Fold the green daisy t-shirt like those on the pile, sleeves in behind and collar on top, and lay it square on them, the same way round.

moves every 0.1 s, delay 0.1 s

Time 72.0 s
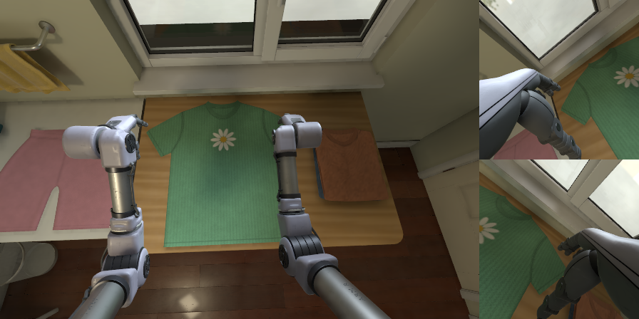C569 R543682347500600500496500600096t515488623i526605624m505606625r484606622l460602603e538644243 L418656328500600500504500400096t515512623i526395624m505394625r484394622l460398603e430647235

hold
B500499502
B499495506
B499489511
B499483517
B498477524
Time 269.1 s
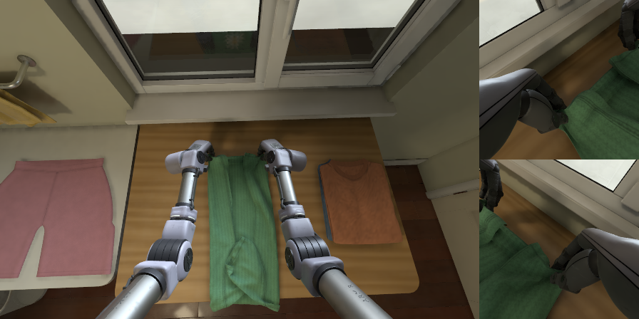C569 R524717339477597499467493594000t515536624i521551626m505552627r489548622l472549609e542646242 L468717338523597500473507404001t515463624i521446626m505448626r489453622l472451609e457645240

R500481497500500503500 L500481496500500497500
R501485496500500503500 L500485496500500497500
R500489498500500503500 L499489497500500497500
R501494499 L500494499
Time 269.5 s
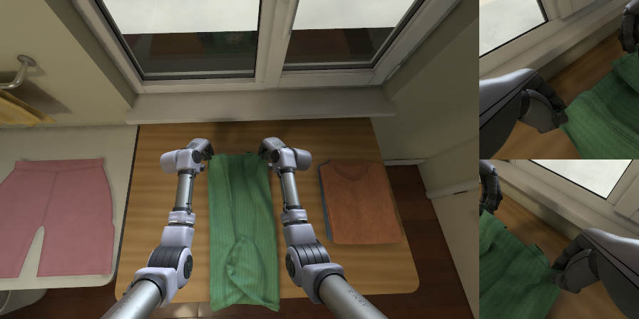C569 R524710338473596499467492594000t515536624i521551626m505552627r489548622l472549609e543648238 L468710336527596501473508404001t515463624i521446626m505448626r489453622l472451609e457647236

hold
R500500500
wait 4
R500499499 L499499499
R501495497500500501500 L500495497500500499500
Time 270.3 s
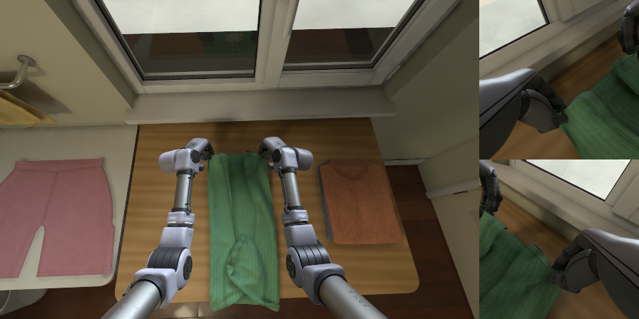C569 R524708338472596499467491594000t515536624i521551626m505552627r489548622l472549609e543648237 L468709336528596501473508404001t515463624i521446627m505448626r489453622l472451609e457647235

R501489494501500502500 L500489494501500498500
R501482490502500503500 L501482490502500497500
R501477486502500504500 L500477486503500496500
R502475483502500504500 L500475484503500495500
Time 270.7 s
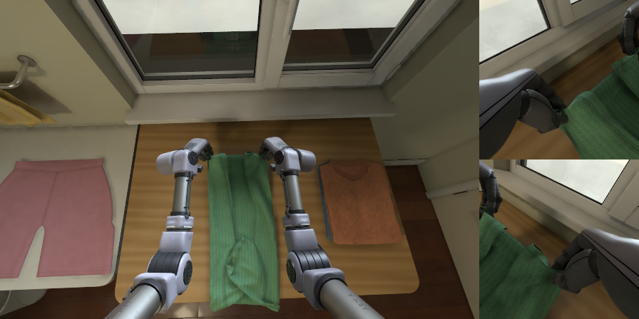C569 R524704335469595500468489594000t515536624i521552626m505552627r489548622l472549609e543649233 L468704334530595502474511404001t515463624i521446627m505448626r489453622l472451609e457649231

R502475483503500504500 L500476483503501495500
R502476482504499505500 L501476483503501496500
R501477482504499505500 L501476482503501496500
R502477481503500504500 L501477482504500495500
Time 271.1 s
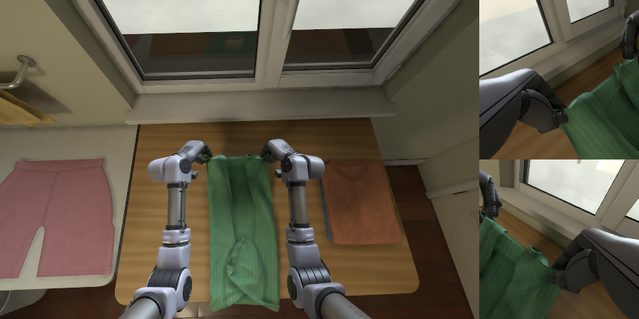C569 R524693328464593505468483593000t515536624i521552626m505552627r489548622l472549609e544652224 L469694327536593507474517405001t515463624i521446627m505448626r489453622l472451609e457651222

R501477481503500505500 L499477481504500495500
R501478479504499505500 L499478479504501495500
R502479479505499505500 L501479479505501495500
R501479479505499505500 L501480479505501496500
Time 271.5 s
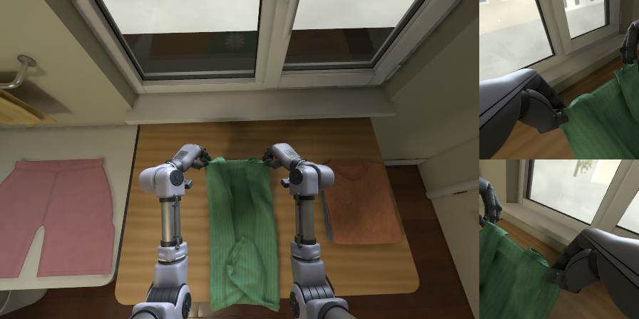C569 R525684320458590509469476592000t515536624i521552626m505552627r489548622l472549609e545653214 L469684319542590512475524406001t515462624i521446627m505448626r489453622l472451609e456653213

R501480479505499505500 L500480479505501496500
R501484482504499504500 L500484482505501496500
R501490487503499503500 L500489487504501497500
R501494494 L500494493
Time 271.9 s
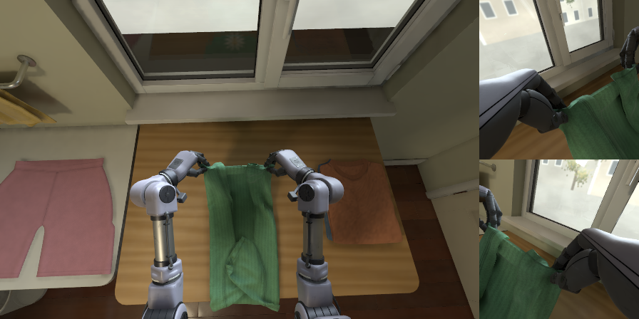C569 R525676312452586515470468590000t515536624i521552626m505552627r489548622l472549609e547653204 L469676311547587518476532409001t515462624i521446627m505447626r489453622l472451609e455653203

R501498498501500500500
hold
R499500501
hold
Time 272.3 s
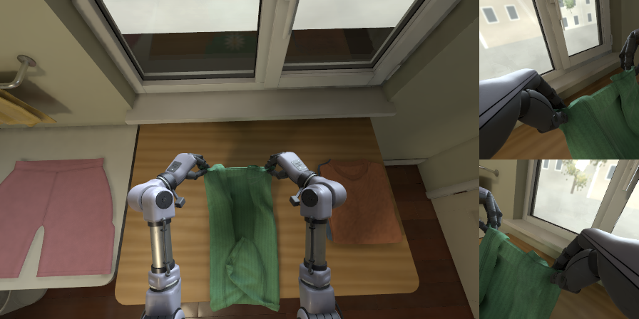C569 R525674310451586516470466589000t515536624i521552626m505552627r489548622l472549609e548653202 L469674309548586520475534409001t515462624i521446627m505447626r489453622l472451609e455653200

L500500501
hold
R500500502 L500500502 B499500500
R500500503 L500500503 B497500500
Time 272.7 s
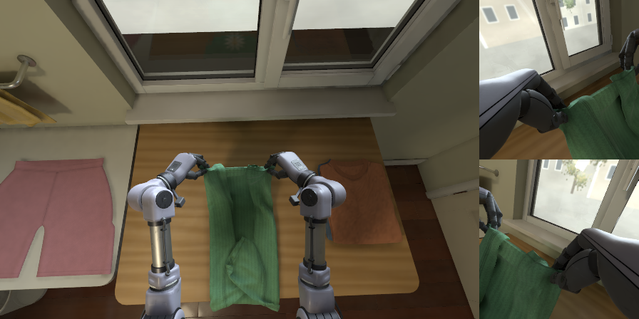C569 R525674310451586516470466589000t515536624i521552626m505552627r489548622l472549609e547653202 L469674309548586519475534409001t515462624i521446627m505447626r489453622l472451609e455653201

R500500503 L500500503 B496500500
R500500503 L500500503 B496500500
R500500505 L499500505 B495500500
R500500507 L499500507 B494500500
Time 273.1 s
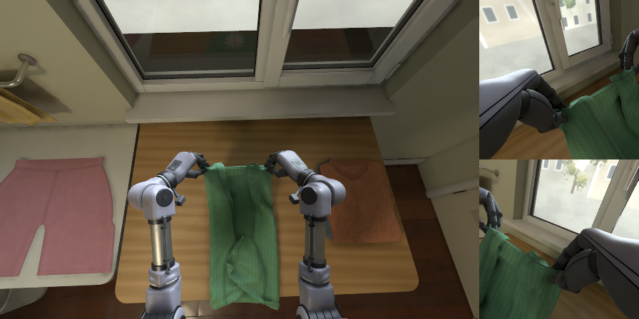C569 R525674311451586516470466589000t515536624i521552626m505552627r489548622l472549609e547653204 L469674311548586519475534409001t515462624i521446627m505447626r489453622l472451609e455653202

R500500506 L500500506 B493500500
R499500507 L500500507 B493500500
R499500508 L500500508 B492500500
R499500510 L499500509 B491500500
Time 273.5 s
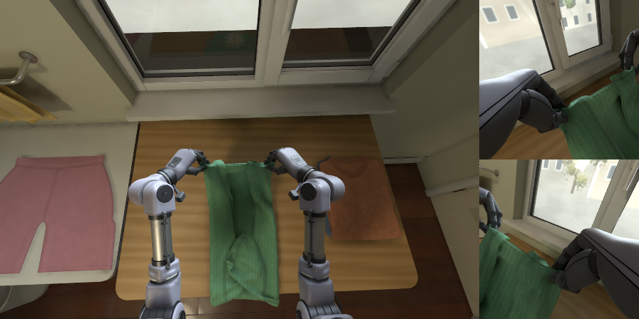C569 R525674314451586516470466589000t515536624i521552626m505552627r489548622l472549609e548653206 L469674313548586519475534409001t515462624i521446627m505447626r489453622l472451609e454653205

R500500510 L499500509 B490500500
R500500510 L499500511 B489499500
R499499511 L499499512 B488499500
R499500511 L500500511 B488500500
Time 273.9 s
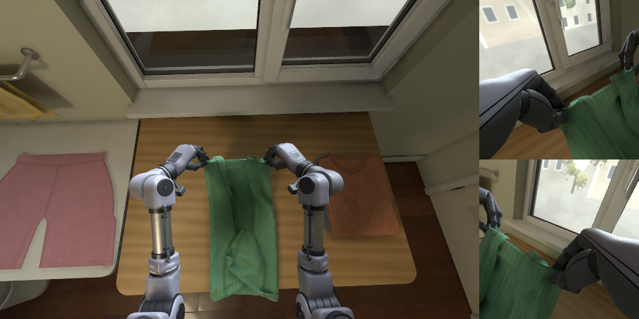C569 R525674318451586516470466589000t515536624i521552626m505552627r489548622l472549609e548653210 L469674318548586519475534409001t515462624i521446627m505447626r489453622l472451609e453653209

R499500512 L499500512 B487500500
R499500513 L498500513 B487500500
R500500514 L499499514 B486499500
R499500515 L499500514 B486499499
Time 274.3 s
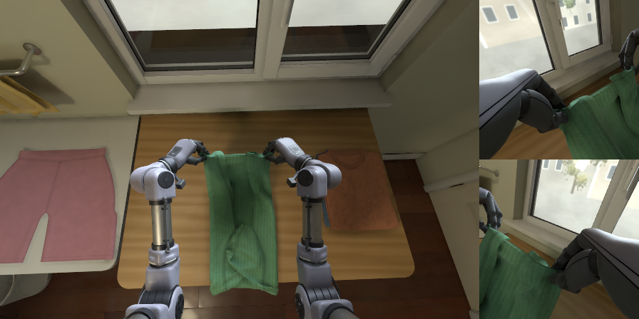C569 R524674323451586516470466589000t515536624i521552626m505552627r489548622l472549609e548653215 L468674323548586519475534409001t515462624i521446627m505447626r489453622l472451609e452653214

R499499514 L499500515 B485500499
R499500515 L499500515 B484500500
R498500515 L498499515 B484500500
R499500516 L499500515 B484499500
